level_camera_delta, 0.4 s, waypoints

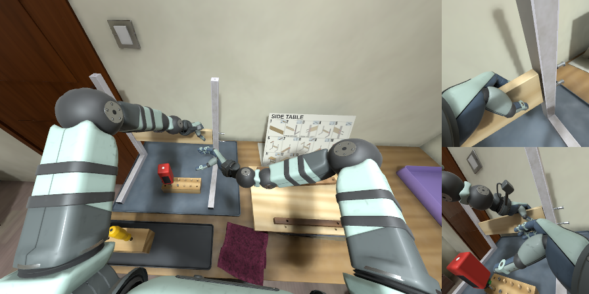R -81 477 351, -97 26 2, 0 -5 100, 76, tips 13 -5 104, 18 84 106, 3 84 105, -11 84 102. L -76 515 516, 46 89 -3, -6 0 -100, 9, tips 12 -22 105, 18 -44 105, 3 -44 105, -10 -44 102. Base. Head 6 48. Camera 698, 1 76 66, 100 -1 0

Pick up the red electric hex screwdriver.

R430538464500498501500t500501500i500500500m500500500r500500500 L499499499500499499491t507451468i498522487m502523481r501510495 B500500500
